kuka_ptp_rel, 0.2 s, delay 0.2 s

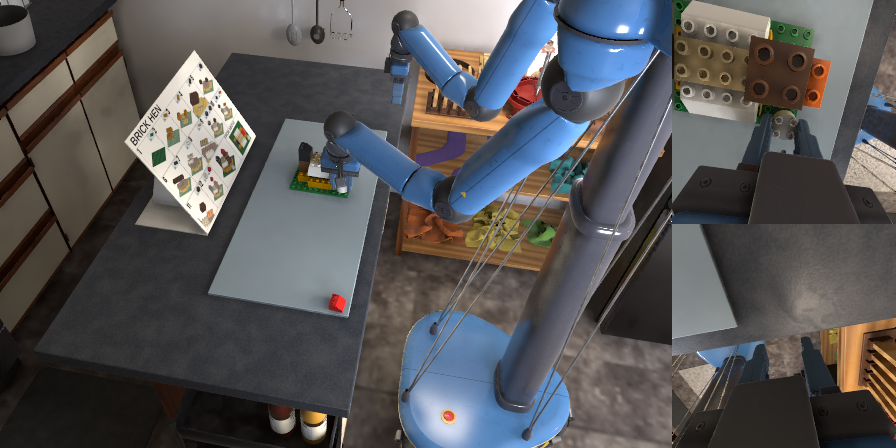R joints 41 9 104 0 -113 -41, 382 -480 1000, 0 -1 -100, 0 -100 1, 41. L joints -32 19 81 12 -93 -58, 481 -87 958, 0 -24 -97, -100 2 0, 30. Torso joints 820. Base. Camera 310 1002 1910, 12 -70 -71, -98 -19 2

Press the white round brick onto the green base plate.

R: PTP_REL {A1 -0.01, A2 0.03, A3 -0.05, A4 -0.01, A5 0.01, A6 0.01}
L: PTP_REL {A1 0.02, A2 0.07, A3 -0.12, A4 0.01, A5 0.04, A6 -0.02}
L: GRIP(0.0)
